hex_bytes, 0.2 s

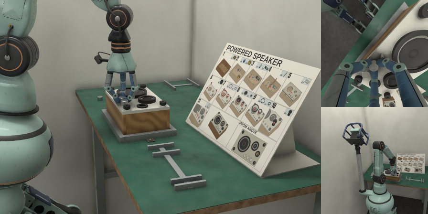R -119 371 1187, 0 100 1, 86 0 50, 14, tips 0 -16 146, 12 6 146, -14 8 145. Base. Camera 481, 0 32 95, 100 0 0

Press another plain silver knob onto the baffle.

8017F5842800800800FF4800800800800800800800800800800800800
